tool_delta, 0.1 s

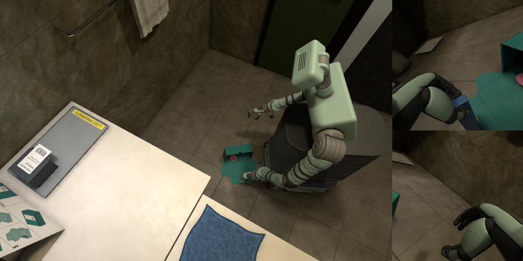R 401 1482 944, -25 95 -19, -92 -17 35, 40, tips 12 13 104, 18 66 105, 4 66 105. L 317 1600 524, 4 95 30, 98 -10 18, 9, tips 13 -27 104, 18 -49 105, 3 -50 104. Base. Camera 1757, -2 87 49, 100 2 0

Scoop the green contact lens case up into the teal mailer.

R500500500500500500501t500500500m500500500 L507500502500500500491t502478491i499513495m501508496
